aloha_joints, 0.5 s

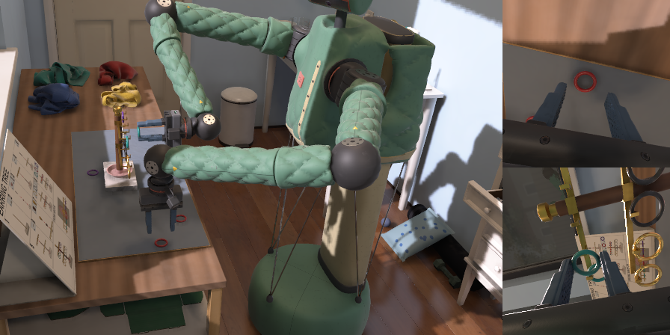R joints 103 11 -120 119 8 -104 31, 738 111 210, 100 -3 -3, -3 0 -100, 36. L joints 101 64 -113 107 90 -76 -48, 728 423 66, 0 0 -100, 100 -1 0, 52. Torso joints 617. Base. Camera 933 1677 973, -30 -82 -49, -95 30 8
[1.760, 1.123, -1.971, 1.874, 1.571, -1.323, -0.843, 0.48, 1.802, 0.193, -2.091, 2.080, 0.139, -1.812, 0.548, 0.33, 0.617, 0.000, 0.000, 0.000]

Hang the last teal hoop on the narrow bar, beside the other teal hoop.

[1.760, 1.123, -1.971, 1.874, 1.571, -1.323, -0.842, 0.48, 1.802, 0.191, -2.101, 2.062, 0.114, -1.807, 0.547, 0.24, 0.617, 0.000, 0.000, 0.000]
